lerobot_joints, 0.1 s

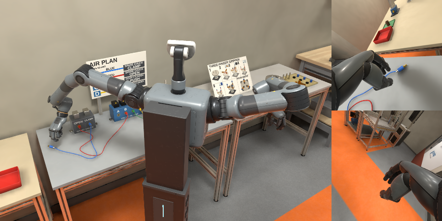R joints 59 125 -69 128 -101 94 -47, 325 -467 253, 5 -1 -100, -36 -93 -1, 30, tips 17 23 123, 26 70 124, 6 70 124, -13 40 66. L joints 14 111 -97 65 -53 57 -55, 50 764 76, 3 5 -100, 100 -4 3, 21, tips 17 -28 123, 25 -66 125, 6 -65 124, -13 -40 67. Torso joints 745. Base. Camera -995 -293 1075, 81 27 -52, 32 -95 0
{"right_j1.pos": 59.1, "right_j2.pos": 124.7, "right_j3.pos": -68.6, "right_j4.pos": 127.5, "right_j5.pos": -100.7, "right_j6.pos": 94.4, "right_j7.pos": -47.0, "right_grip.pos": 31, "right_thumb_x.pos": 16.9, "right_thumb_y.pos": 23.4, "right_thumb_z.pos": 123.4, "right_index_x.pos": 25.6, "right_index_y.pos": 69.8, "right_index_z.pos": 124.3, "right_middle_x.pos": 5.6, "right_middle_y.pos": 70.0, "right_middle_z.pos": 124.2, "right_ring_x.pos": -13.1, "right_ring_y.pos": 40.2, "right_ring_z.pos": 66.4, "left_j1.pos": 13.7, "left_j2.pos": 111.3, "left_j3.pos": -96.6, "left_j4.pos": 65.3, "left_j5.pos": -53.1, "left_j6.pos": 56.9, "left_j7.pos": -54.9, "left_grip.pos": 22, "left_thumb_x.pos": 16.6, "left_thumb_y.pos": -28.1, "left_thumb_z.pos": 123.5, "left_index_x.pos": 25.2, "left_index_y.pos": -66.0, "left_index_z.pos": 125.0, "left_middle_x.pos": 5.6, "left_middle_y.pos": -65.3, "left_middle_z.pos": 124.2, "left_ring_x.pos": -13.1, "left_ring_y.pos": -40.0, "left_ring_z.pos": 66.7, "t1.pos": 745.2, "forward.pos": 0.0, "left.pos": 0.0, "turn_left.pos": 0.0}

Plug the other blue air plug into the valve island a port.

{"right_j1.pos": 59.1, "right_j2.pos": 124.7, "right_j3.pos": -68.6, "right_j4.pos": 127.5, "right_j5.pos": -100.8, "right_j6.pos": 94.3, "right_j7.pos": -47.1, "right_grip.pos": 31, "right_thumb_x.pos": 16.8, "right_thumb_y.pos": 22.8, "right_thumb_z.pos": 123.1, "right_index_x.pos": 25.7, "right_index_y.pos": 69.8, "right_index_z.pos": 124.3, "right_middle_x.pos": 5.6, "right_middle_y.pos": 69.9, "right_middle_z.pos": 124.2, "right_ring_x.pos": -13.1, "right_ring_y.pos": 40.2, "right_ring_z.pos": 66.5, "left_j1.pos": 12.0, "left_j2.pos": 107.0, "left_j3.pos": -98.2, "left_j4.pos": 59.4, "left_j5.pos": -48.4, "left_j6.pos": 56.8, "left_j7.pos": -56.8, "left_grip.pos": 22, "left_thumb_x.pos": 16.7, "left_thumb_y.pos": -27.9, "left_thumb_z.pos": 123.5, "left_index_x.pos": 24.9, "left_index_y.pos": -65.6, "left_index_z.pos": 125.0, "left_middle_x.pos": 5.6, "left_middle_y.pos": -65.7, "left_middle_z.pos": 124.3, "left_ring_x.pos": -13.1, "left_ring_y.pos": -40.0, "left_ring_z.pos": 66.8, "t1.pos": 745.3, "forward.pos": -0.2, "left.pos": 0.0, "turn_left.pos": 0.0}
